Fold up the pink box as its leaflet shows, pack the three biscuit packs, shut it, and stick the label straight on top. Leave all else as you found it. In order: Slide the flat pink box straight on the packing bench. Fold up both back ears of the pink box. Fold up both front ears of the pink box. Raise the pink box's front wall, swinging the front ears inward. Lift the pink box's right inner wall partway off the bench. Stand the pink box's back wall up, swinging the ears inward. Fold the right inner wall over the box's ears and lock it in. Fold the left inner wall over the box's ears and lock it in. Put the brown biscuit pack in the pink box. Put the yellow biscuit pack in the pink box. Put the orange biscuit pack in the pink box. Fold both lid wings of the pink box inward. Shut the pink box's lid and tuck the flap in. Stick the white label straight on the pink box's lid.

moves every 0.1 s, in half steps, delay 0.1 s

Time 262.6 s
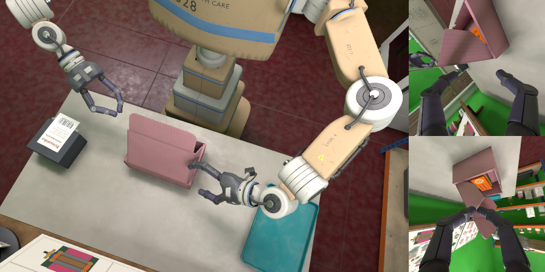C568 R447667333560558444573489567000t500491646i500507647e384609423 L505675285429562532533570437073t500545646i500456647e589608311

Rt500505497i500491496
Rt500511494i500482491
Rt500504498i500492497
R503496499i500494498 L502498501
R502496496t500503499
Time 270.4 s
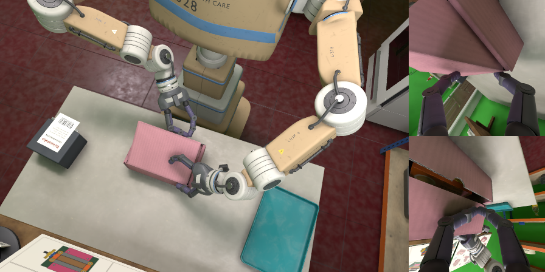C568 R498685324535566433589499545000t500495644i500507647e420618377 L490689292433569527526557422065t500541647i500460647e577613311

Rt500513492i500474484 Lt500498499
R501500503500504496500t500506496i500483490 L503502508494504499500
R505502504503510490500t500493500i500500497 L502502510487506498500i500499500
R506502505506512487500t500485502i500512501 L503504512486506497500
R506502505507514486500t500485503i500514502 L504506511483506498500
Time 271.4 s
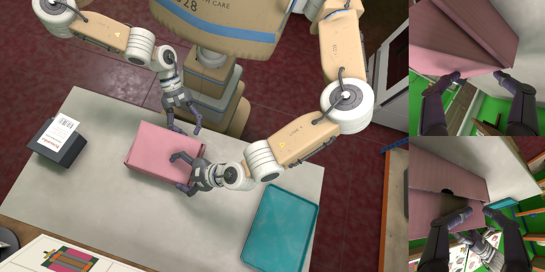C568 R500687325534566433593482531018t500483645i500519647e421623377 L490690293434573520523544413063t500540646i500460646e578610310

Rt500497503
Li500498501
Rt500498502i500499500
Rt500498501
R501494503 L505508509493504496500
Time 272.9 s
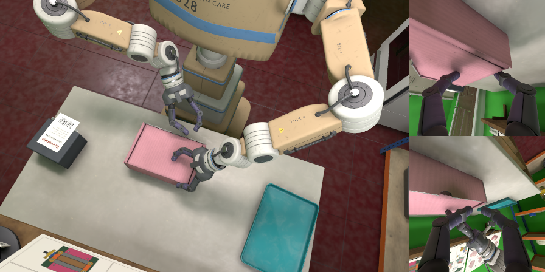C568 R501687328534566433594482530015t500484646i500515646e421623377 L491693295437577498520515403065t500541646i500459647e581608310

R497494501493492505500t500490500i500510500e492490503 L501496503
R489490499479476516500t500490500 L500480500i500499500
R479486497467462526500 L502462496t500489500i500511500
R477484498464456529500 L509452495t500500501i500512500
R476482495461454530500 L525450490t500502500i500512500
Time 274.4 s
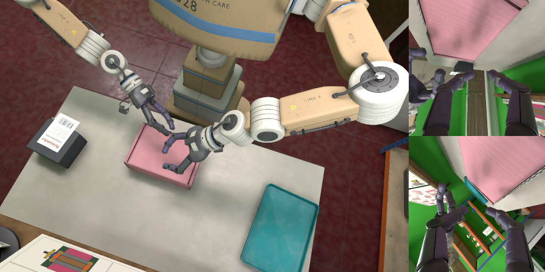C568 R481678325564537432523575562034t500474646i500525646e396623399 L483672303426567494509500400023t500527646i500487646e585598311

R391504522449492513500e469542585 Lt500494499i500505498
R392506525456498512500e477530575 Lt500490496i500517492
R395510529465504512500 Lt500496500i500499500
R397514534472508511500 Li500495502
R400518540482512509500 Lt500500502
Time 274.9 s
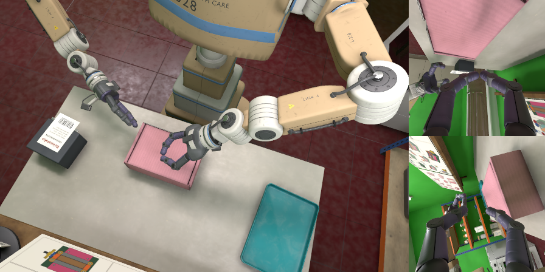C568 R453679330564515425510596528034t500474646i500525646e388630420 L482671303426567494509500400000t500513644i500497643e585598311

R403520544488516507500 L503498504t500497499i500505498
R405520545490520506500 Lt500499501i500498501
R406522543493522505500 Lt500500501
R405524540495522506500 L502498501
R405524540496524505500e503512530
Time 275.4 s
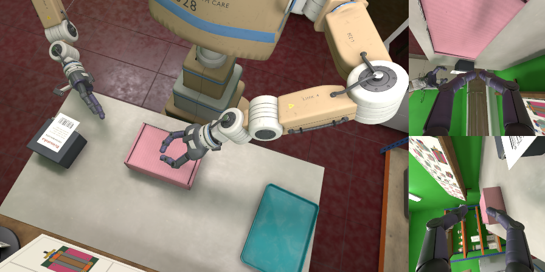C568 R426685341551510415506599515034t500474646i500525646e386633435 L482671303426567494509500400006t500512646i500490646e585598311

R405526540498528504500e505514527
R414524536499528502500e506516521
R427520531499524502500
R452512521500518500500
R478504509
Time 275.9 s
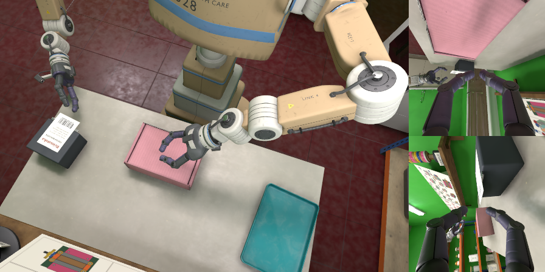C568 R402692350531510405506599513034t500474646i500525646e387636443 L482671303426567494509500400008t500513646i500488647e585599311

hold
hold
hold
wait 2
R504496500 L504498500
R507496499
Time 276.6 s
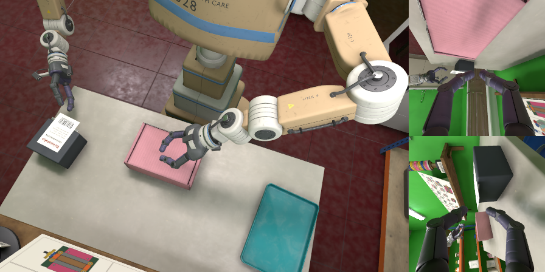C568 R398693351527510404507599512034t500474646i500525646e387637444 L482671303426567494509500400008t500513646i500488647e585599311

hold
L503498499
hold
Rt500504500i500497500
R503498488t500505500i500490500
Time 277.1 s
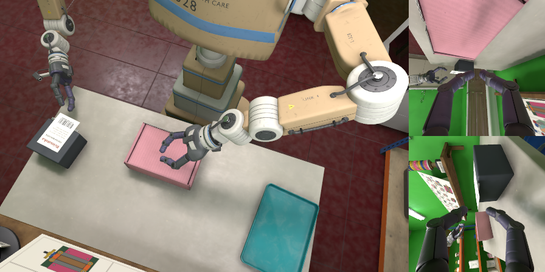C568 R399693351527510404507599512034t500474646i500525646e387637443 L482672303426567494509500400008t500513646i500488647e585599311

R506502474t500505500
R510502467t500505500i500496500
R510502465t500505500i500497500
R511500463t500503499i500496499
R512500466t500502500i500498500
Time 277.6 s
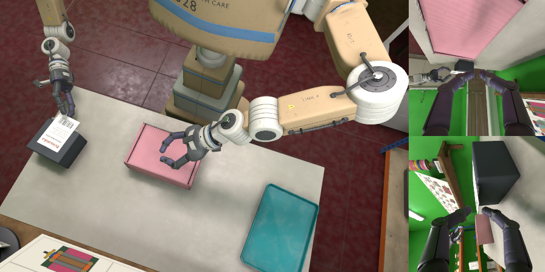C568 R400694343527510404507599512017t500483646i500516646e388639439 L482672303426567494509500400008t500513646i500488647e585599311

R509500478t500503499i500497499
Rt500501501i500500501
R503496499
Rt500502501i500498501
Rt500506500i500495500
Rt500506500i500494500
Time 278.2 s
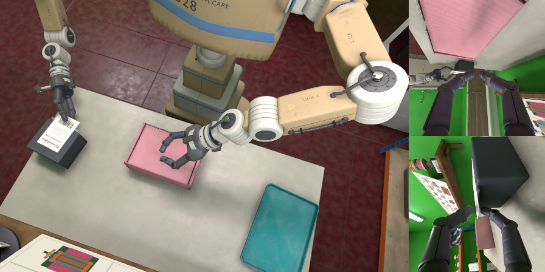C568 R402694339527510404507599512012t500485647i500514647e388640436 L482671303426567494509500400008t500513646i500488647e585599311

Rt500506500i500494500
Rt500506500i500494500
Rt500503499i500497499
Rt500505497i500493496
Rt500508496i500488494
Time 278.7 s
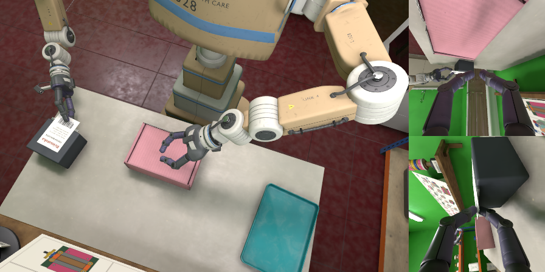C568 R402695339527510404507599512000t500493647i500508647e388640436 L482671303426567494509500400008t500513646i500488647e585599311

Rt500509496i500487494
hold
hold
hold
R503484504
R503470504
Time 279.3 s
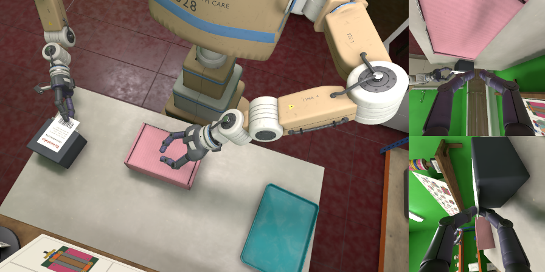C568 R402694339527510404507599512000t500494646i500506646e388640436 L482672303426567494509500400008t500513646i500488647e585599311

R503464504502500501500
R503458504505500498500
R504448500512498495500
R512442495515498492500
R537448487515494492500
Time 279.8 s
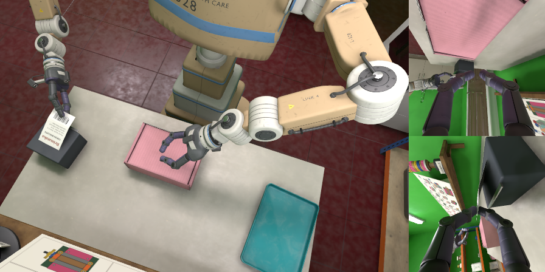C568 R402684339527515405509598518000t500494646i500506646e385632440 L482671303426567494509500400008t500513646i500488647e585599311

R562462479510488494500
R581476471504486497500e499492466
R595486464499484497500e502506450
R601490462496482498500e506514443
R603490463496482498500e509518440
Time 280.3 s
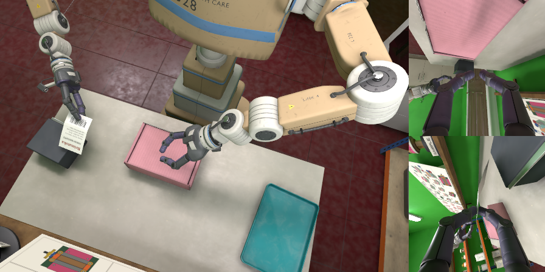C568 R421678332538518409511596524000t500494646i500506646e384626437 L482672303426567494509500400008t500513646i500488647e585599311

R602490465498484499500e513516437
R603490466498486499500e516516436
R601490471498490499500e518518440
R601490480500494500500e521518443
R606492492504500500500
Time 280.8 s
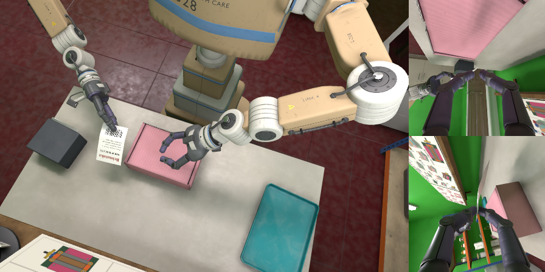C568 R447676324549516414509597524000t500494646i500506646e387630422 L482672303426567494509500400008t500513646i500488647e585599311

R607492499506504501500
R608492506509510500500
R605494513511514501500
R589494514511514501500e545538449
R572496513508512502500
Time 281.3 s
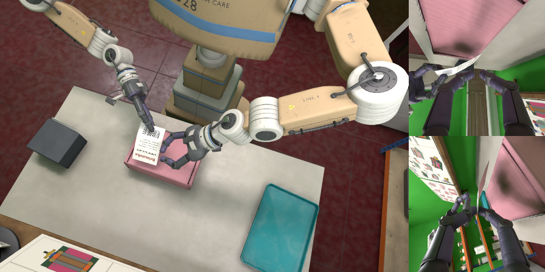C568 R475675324543523413511595530000t500494646i500506646e395638409 L483672303426567494509500400008t500513646i500488647e585599311

R539496508
R513498504
hold
hold
hold
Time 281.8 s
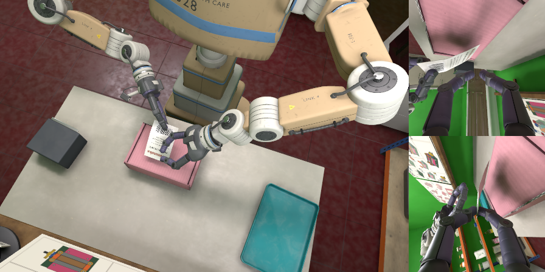C568 R481675325539525412511594532000t500494646i500506646e401644404 L483671303426567494509500400008t500513646i500488647e585599311

hold
R499498502
hold
R498498504
hold
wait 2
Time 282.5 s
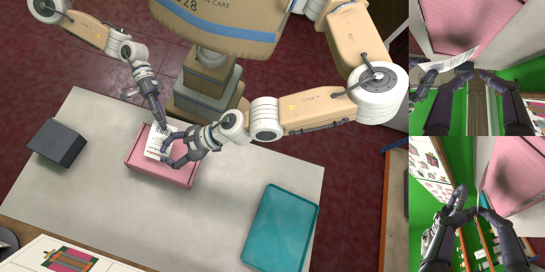C568 R481675325539525412511594532000t500494646i500506646e401643404 L483672303426567494509500400008t500513646i500488647e585599311

R494512486503500499500
R488528474508502497500
R490536484513502495500
R499532502516500494500
R504532511522498491500
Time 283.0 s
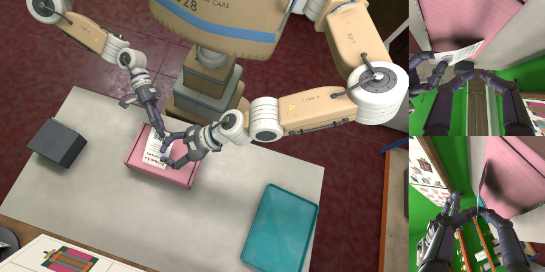C568 R479681322539530413514592538000t500494646i500506646e401642403 L483672302426567494509500400008t500513646i500488647e585599311

R505530509528500489500
R503526504532500489500
R500520500532500489500e495454473 L501498503
R498510499521500493500e496464480
R499502502510500498500e500484491
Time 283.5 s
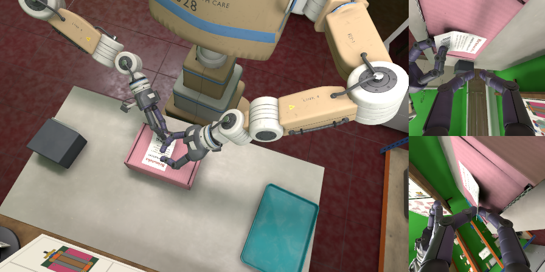C568 R479689323543546422522578559000t500494646i500506646e400636400 L483672303426567494509500400008t500513646i500488647e585599311

hold
hold
R502496501 L494512499499514502500
L487528496499528502500
L484536497499534502500
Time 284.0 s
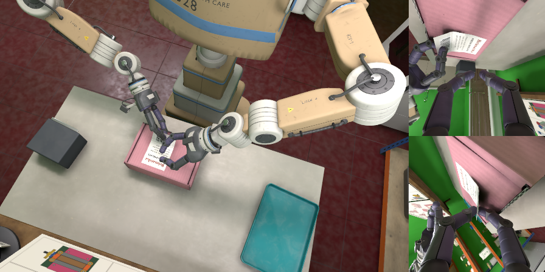C568 R479689323543548424522576561000t500494646i500506646e400634399 L482674303425566498502500400008t500513646i500488647e584600311

L483534498501534503500
L485534499500534504500
L485534499500532504500
L488540501499528502500
L490544502499522502500
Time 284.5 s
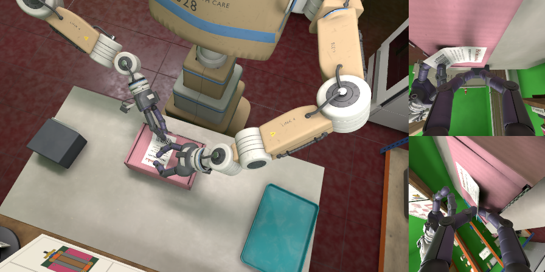C568 R480689323543548424522576561000t500494646i500506646e400634399 L477683302427565521473500404008t500513646i500488647e576609311

L496536503
L501528503
L502520501500500500500
Rt500506497i500491496 L501516503
Rt500502499i500497499 L503514504
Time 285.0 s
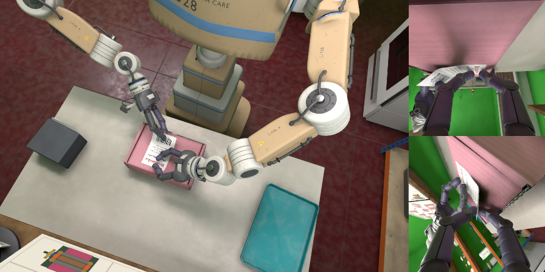C568 R480689323543548424522577561000t500494646i500506646e400634399 L476691302427564526465499406007t500512646i500488647e570616312

R500496500t500499500i500501500
R499494497t500497500i500503500 Lt500502501
R498492495503500499500t500495500i500505500
R498492495505500498500t500490500i500511500 L504512506t500503501
R499492497505500498500i500512500
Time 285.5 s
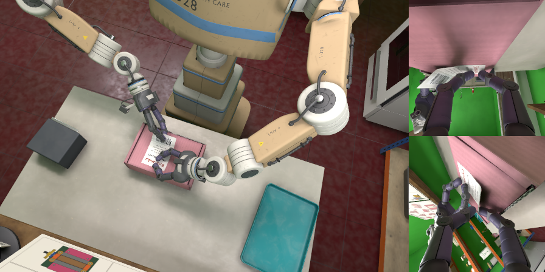C568 R479688322543549424522576561004t500489646i500510646e400633398 L476691302427563526466499406007t500511645i500488647e570617312

Ri500511500 Lt500504502
Ri500507500
hold
R500498500 Lt500504502
Ri500501501
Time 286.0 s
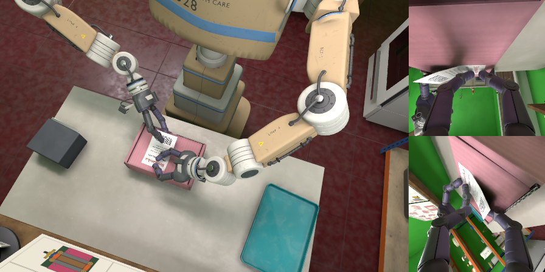C568 R479687322544550425523574563022t500482646i500521646e400632398 L476691302427563526466499406007t500511645i500488647e570617312

R501498503i500500501 Lt500505503
R502498505503500499500
R505498509505500498500i500499501 Lt500506503
R505498512508500497500
R507496517508500497500i500499500
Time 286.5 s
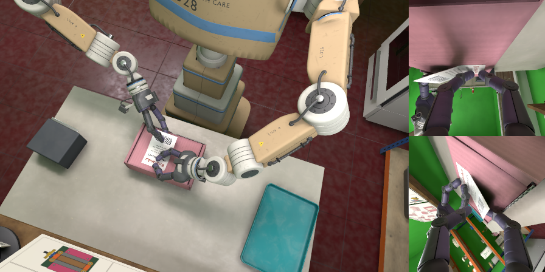C568 R479688322544551426524573565020t500482646i500519647e400631398 L476691302427563526466499406007t500511646i500488647e570617312

R509494522506500496500 Lt500507503
R512494526
R512494526503498499500 Lt500509504
R511492523 Lt500510504i500501500
Lt500510503
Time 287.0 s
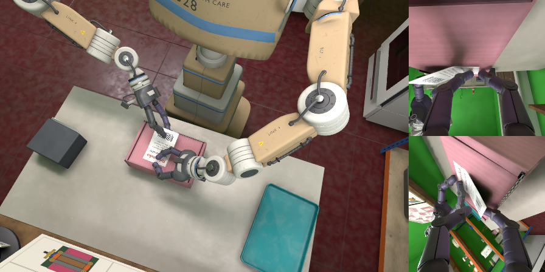C568 R481687327545554428524570567018t500482646i500517647e399630398 L476691302427563527465499406007t500510646i500487647e570617312

Li500502500
R502498501i500501499
Lt500511503
hold
R500498500 Li500501499
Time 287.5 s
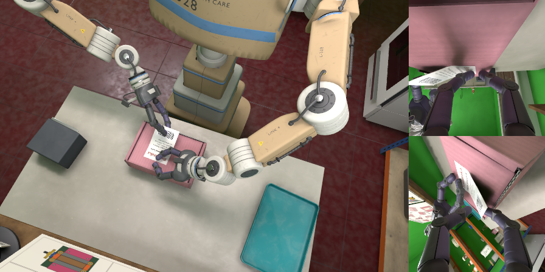C568 R481687327545554428524570568019t500482646i500518646e399630398 L476691302427563527465499406007t500511645i500488647e570617312

R499498497
R498498495i500499501 Lt500511504
R498498495
Ri500498500 Li500499501
Lt500512504
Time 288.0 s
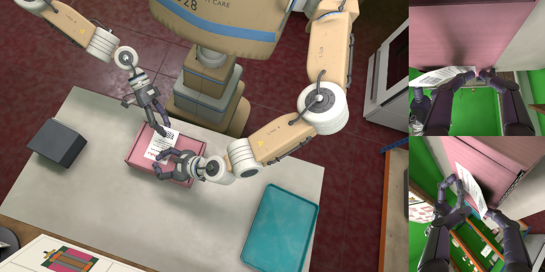C568 R481687326545554429524569568019t500482646i500518647e399630398 L476691302427563527465499406006t500511645i500489646e570617312

R500498500
hold
hold
Lt500513504i500498500
R503498504492500503500t500502499i500498499
R505498507479500507500t500505498i500493498 Li500498501
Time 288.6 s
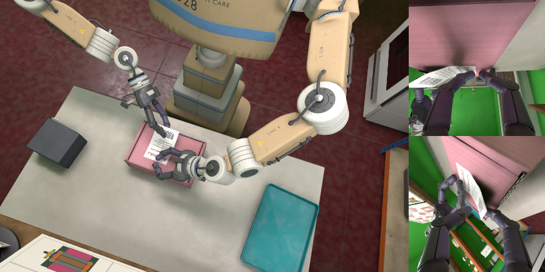C568 R481687326545554429524569568018t500482646i500517646e399630398 L476691303427563527465499406006t500512645i500489646e570617312

R505500509468500511500t500505500i500496500
R504502511463500513500t500503501
R502504510470502512500t500502501i500498501
Rt500504501i500497501
R501502503t500505500i500496500 Lt500512504
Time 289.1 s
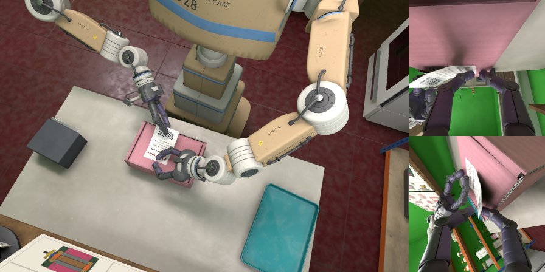C568 R481687328541539417517585549008t500488646i500513646e401643404 L476691303427563527465499406007t500512645i500488646e570617312

R501504503t500505500i500495500
Rt500505500i500495500 Li500498501
R501500503i500495500
Rt500502499i500497499
Rt500505497i500492496
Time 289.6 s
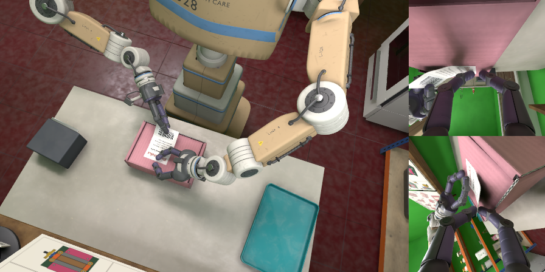C568 R481688328540538416517586547000t500493647i500508647e401645405 L476691303427563527465499406007t500512645i500488646e570617312

Rt500509495i500488493
hold
Rt500509496i500487494
L503500499t500511504
L503482499
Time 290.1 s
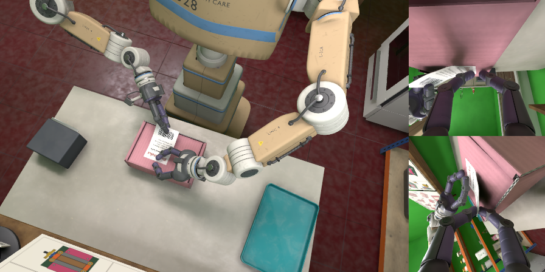C568 R481688328540538416517586547000t500494646i500507646e402645405 L476691303427563527465499406007t500512645i500488646e570617312

L504462500499494497500
L509448504499484497500t500499500i500501500
L516448508499476497500t500492497i500501499
L517454511501472498500t500491497e538460496
Re501496494 L518460509501470498500
